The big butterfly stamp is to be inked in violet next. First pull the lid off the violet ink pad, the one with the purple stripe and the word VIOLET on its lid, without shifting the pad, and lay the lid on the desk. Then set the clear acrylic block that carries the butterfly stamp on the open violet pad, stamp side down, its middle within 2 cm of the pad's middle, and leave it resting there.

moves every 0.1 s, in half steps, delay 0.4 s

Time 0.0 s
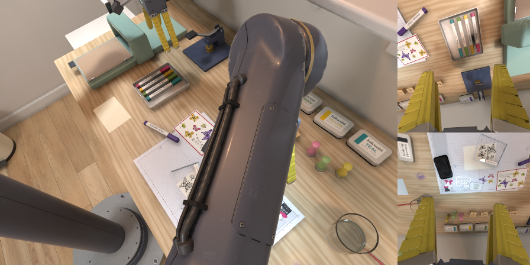C558 R514607297500600500455500589110e477555220 L457617406500600500455500589110e380569443

hold
L506502498503510498500
L518504497506526495500
L530506493511542492500
L540508492517556489500
L546508490522566489500e524538472
L547510489524568489500e521542469
L547510489528568491500e521538469
L547508489531566494500e521534469
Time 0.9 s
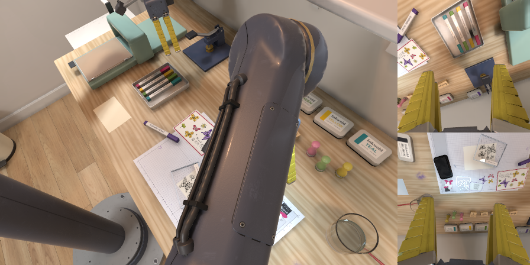C558 R514607297500600500455500589110e477555220 L463618405507600507483494598110e383573439

L547508489532566496500
L547510489534566499500
L547510489537566499500
L547510489540564502500
L546508490539562505500
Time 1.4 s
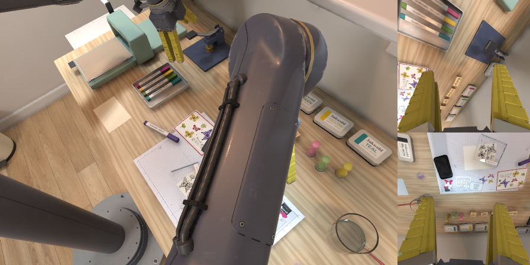C558 R514607297500600500455500589110e477555220 L474620402521595521538472588110e388581432

L547508489540560507500
L547508489544558509500
L548508491546558510500
L549512498547556512500
L550518510548552514500
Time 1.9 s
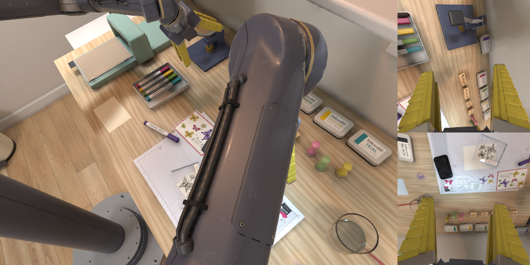C558 R514607297500600500455500589110e477555220 L489623399537585538582451531110e396586424

L555528526548548514500
L561538547548546516500
L563550565543540517500
L561554580538534514500
L554554587531526511500
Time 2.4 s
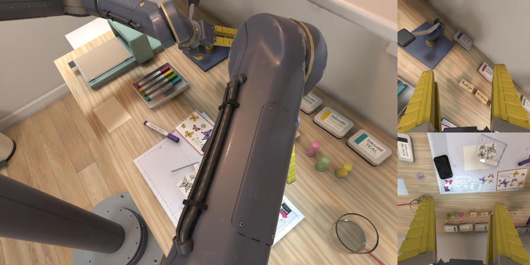C558 R514607297500600500455500589110e477555220 L503628400550570551587463467110e403583419

L551552590527522509500
L543546576520518507500
L529536558515512506500
L517520535508506504500
L507508515503502500500
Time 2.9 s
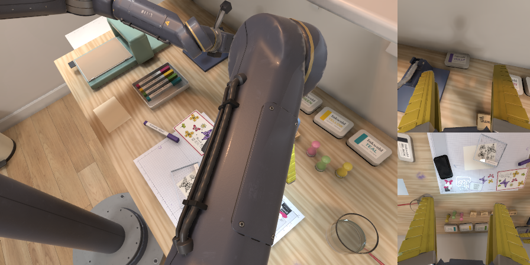C558 R514607297500600500455500589110e477555220 L519642421557559558575492434110e408580415

L501502504
hold
hold
L507520515500506500500
L516538531500512500500
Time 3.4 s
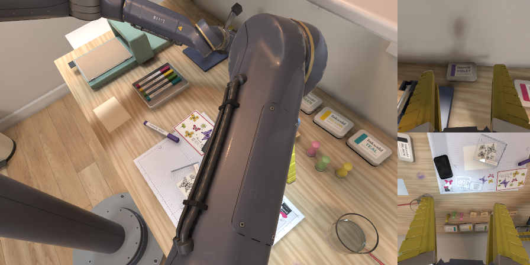C558 R514607297500600500455500589110e477555220 L523647429559556559571500429110e411581412

L518546537500514500500
L520544533500512500500
L518540527
L515530516500504500500
L508516507
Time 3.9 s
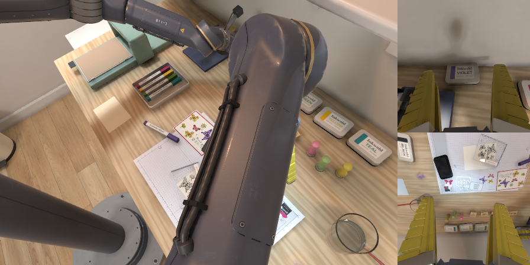C558 R514607297500600500455500589110e477555220 L526653434562556555566500425110e412583409

hold
hold
L500500503500498500460
L500500503500498500460
L500500500500500500460
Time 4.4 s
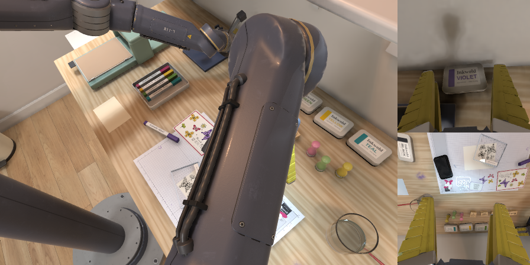C558 R514607297500600500455500589110e477555220 L529660438564556552563500422110e415586401

hold
hold
L500500500500500500460
L500500500500500500490
L500500500500500500490
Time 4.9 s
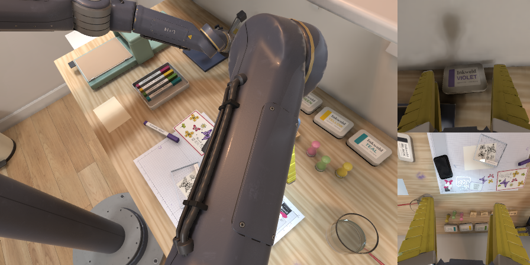C558 R514607297500600500455500589110e477555220 L529660439564556553563500423107e415586401

L500500500500500500490
hold
hold
hold
hold
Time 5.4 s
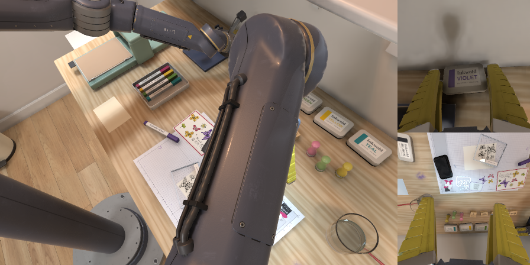C558 R514607297500600500455500589110e477555220 L529660439564556553563500423092e415586401

R500506503510514500500 L486480485
R499512508523528500500 L471462472e465472577
R498518511536540505500 L463446455498504501500
R498526514544552509500 L461444436497508502500
R498528514549558515500 L468446419498512504500
R498528517553558520479 L476450403498516504500
R499528516554556524500 L486458390496522505500
R497526515553552530500 L490464382496524505500
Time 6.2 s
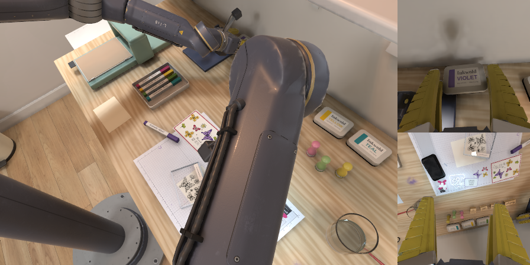C558 R514610299500598520478481596110e473563210 L523651431565556551562500422092e407580417

R498526517554550537500 L492468380498526504500
R498528517554548542500 L492468378498526501500e515482493
R497526515554542544500 L493466379498526501500
R498526514555536549500e444586490 L492466378498526501500
R499526516554532552500e445588507 L492466378497526500500
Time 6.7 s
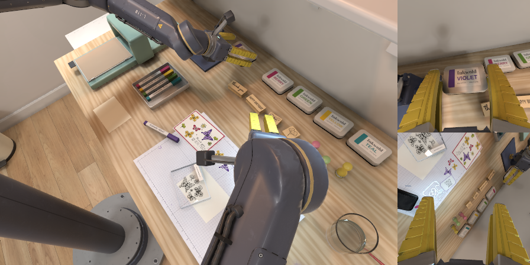C558 R513617304501578562534441573105e462581196 L517640403570560538547501412092e405575421

R498528517554528554500 L493468379499526498500
R497526515554522557500 L493468379500526497500
R497526515553516560500 L493466379499526496500
R498524514551510557500e453580566 L493466385499526496500
R498524514547504552500e450578583 L492470393501524494500
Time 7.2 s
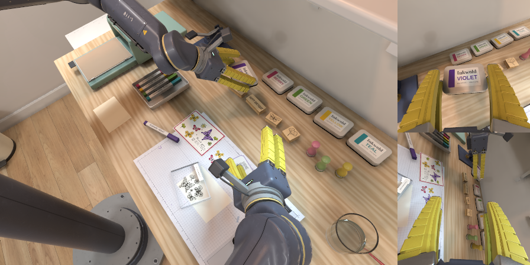C558 R513624308501540592580445523090e448603195 L515631370577560519524500403092e411572417

R496520511539500541500e459560579 L495478414501518494500
R496512508527500529500e473540561 L497484440499512496500
R499504506515500516500e484522538 L499490468
R500502503e493510520 L499496488500504500500
Re496504508 L499500498500502500500
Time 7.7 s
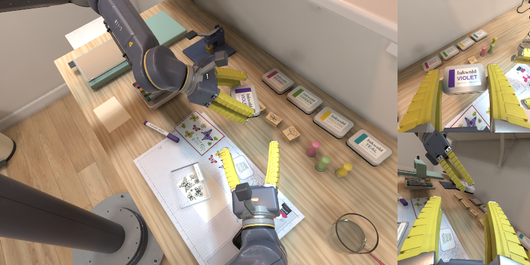C558 R512631311502495600599490498089e436622212 L513622339582557501502500400092e418571408

hold
hold
hold
R500496523e500504523
R500492546e498508544
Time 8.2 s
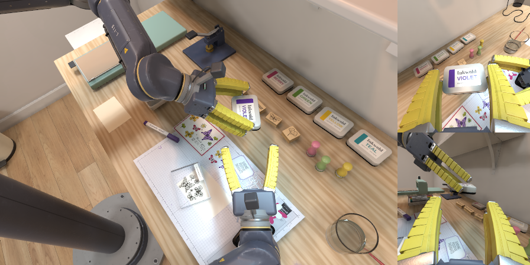C558 R512632312503486599600500497089e434625218 L513621333583556498497500400092e419570407

R499492558e502506549
R501492557499500498500
R500492553
R500492543
R501496524
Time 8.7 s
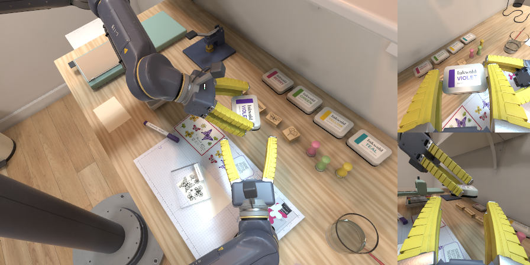C558 R512631320502486599600500498089e434626225 L513621334583556498497500400092e419570407

hold
hold
R499500498500500500460
R497500500500500500460
R500500500500500500460
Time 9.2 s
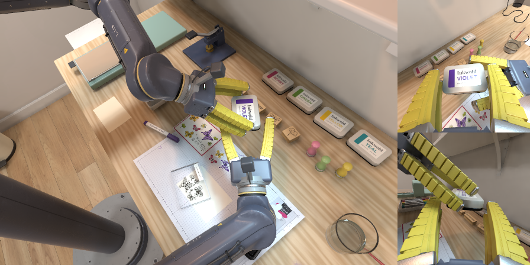C558 R512629329502486599600499498090e435626231 L513621333583556498497500400092e419570407

hold
R500500500500500500460
R500500500500500500460
R500500500500500500490
R500500500500500500490
R500500500500500500490
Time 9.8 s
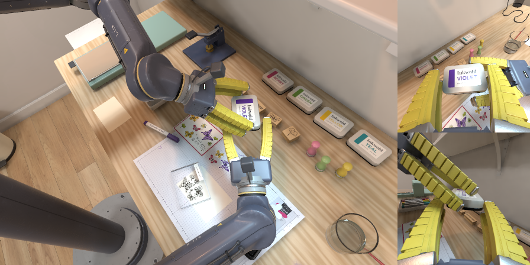C558 R512629329502486599600499498072e435626231 L513621334583556498497500400092e419570407

hold
hold
hold
hold
hold
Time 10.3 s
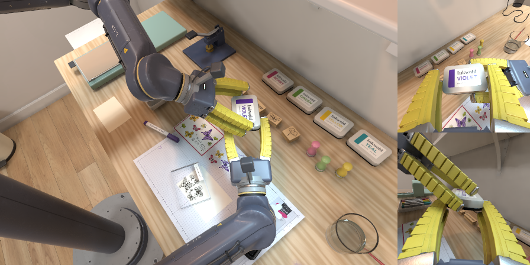C558 R512629329502486599600499498065e435626231 L513621334583556498497500400092e419570407

L500492500
L500486500
L500478500
L499476498
L500474500
L501474502
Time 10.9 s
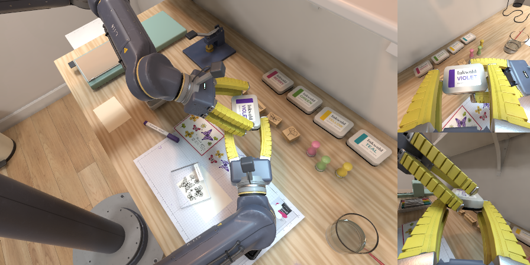C558 R512629329502486599600499498064e435626231 L513619334583556498497500400092e419570407

L500484500
L500494500
hold
hold
L488500527500494500500
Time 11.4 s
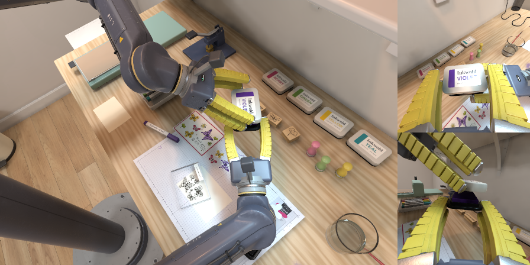C558 R512629329502486599600499498065e435626231 L513613333583556498497500400092e420566408

L478498557500488503500
R498500501 L469498584500482503500
L464498595501480504500
L461504600501478504500
L464512598500476503500
L475542582500474500500
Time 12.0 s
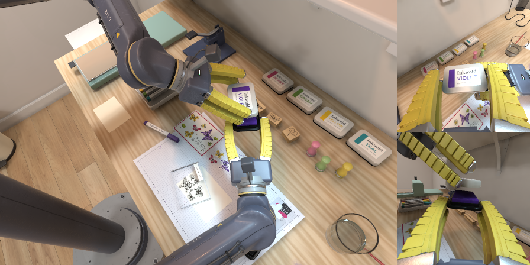C558 R512629329502487599600499498065e435626231 L510613339582557501502500400092e417566412

L486574561502474499500
L500596533502476499500
L507604512502480499500e508564458
L510608503502482499500e511564449
L511608502503482498500e509566446
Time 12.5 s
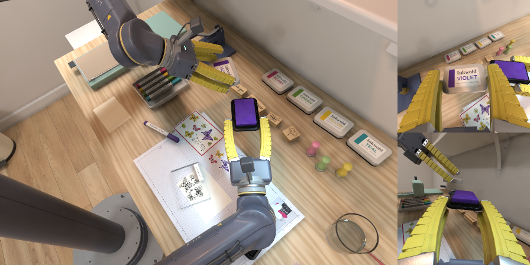C558 R512629329502487599600499498065e435626231 L501619366579559520525499403092e405571424

L511604502502482496500e508564444
L510596500500486497500
L504572499500492497500
L502548499500496500512
L500524497
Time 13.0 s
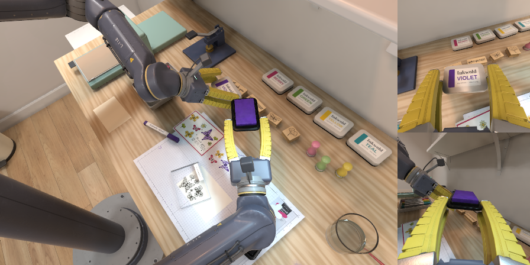C558 R512629329502487599600499498065e435626231 L503647370574557535543501410092e407589411

L502508499500500500500
hold
hold
hold
L500500500
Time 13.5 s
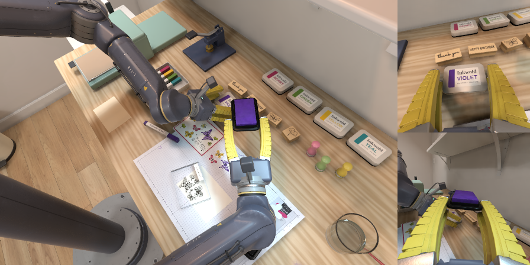C558 R512629329502486599600499498065e435626231 L504661370572556540548500412092e407595405

hold
hold
hold
L496470498500502500500
L492436496500504500500
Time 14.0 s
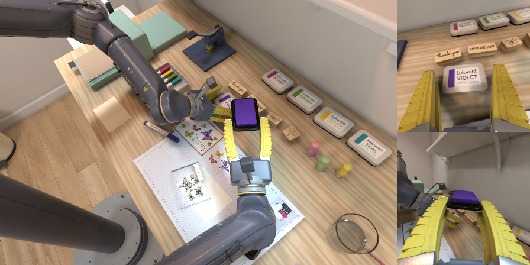C558 R512629329502486599600499498065e435626231 L504661370573556540548500412108e407595405

L492404496498510501500
L492382496498516504500e499428558
L489368498498522504500e499412564
L490366493500524503500e496410561
L495376474500528503500
L504394449498530501500
